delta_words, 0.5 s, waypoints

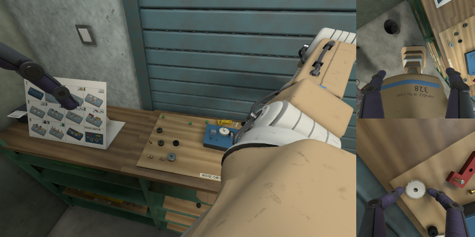R 481 513 516, 0 100 0, -70 0 -72, 51, tips 0 -34 146, 0 33 146. L -189 106 102, 0 100 0, 58 0 81, 126, tips 0 75 146, 0 -74 147. Base. Head -54 40. Camera 543, 0 65 76, 100 0 0

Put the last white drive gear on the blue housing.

R down 5 tipaway 0 close 18t500510500i500492500 L right 0 tipaway 0 B500500500 E500500
